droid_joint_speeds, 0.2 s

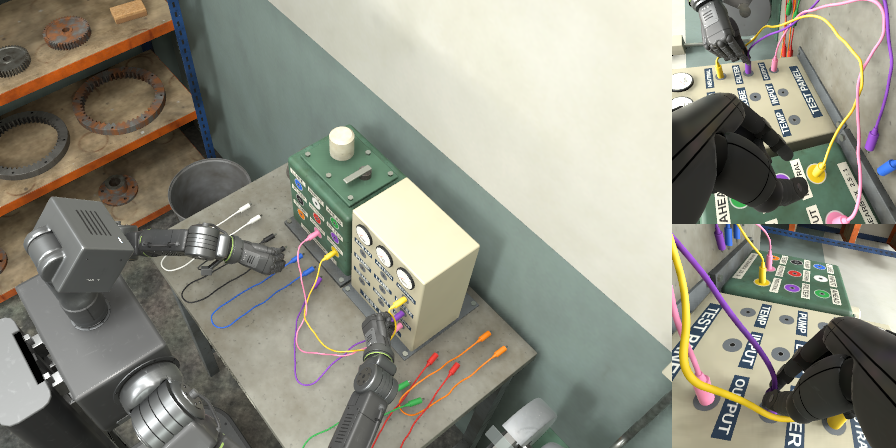R joints 20 52 -29 103 95 -26 -103, 570 -210 144, 86 12 -50, -2 98 21, 0, tips 14 32 105, 15 47 106, 6 38 53, -9 35 47, -18 34 42. L joints 18 32 -39 136 16 -71 -33, 456 76 158, 72 19 -67, -26 97 0, 9, tips 12 -24 104, 13 -55 105, 5 -37 63, -8 -34 56, -18 -32 50. Torso joints 792. Base. Camera 75 -689 1464, 35 47 -81, 80 -60 -1

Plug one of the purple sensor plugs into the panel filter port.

[0.01, -0.01, -0.01, -0.01, -0.02, 0.01, -0.01, 1.00, 0.000, 0.000, 0.000, 0.000, 0.000, 0.000, 0.000, 0.000, 0.000, 0.000, 0.000, 0.000, 0.000, 0.000, 0.000, 0.01, 0.00, 0.00, -0.01, 0.00, 0.00, 0.00, 0.89, 0.000, 0.000, 0.000, 0.000, 0.000, 0.000, 0.000, 0.000, 0.000, 0.000, 0.000, 0.000, 0.000, 0.000, 0.000, 0.000, 0.000, 0.000, 0.00]
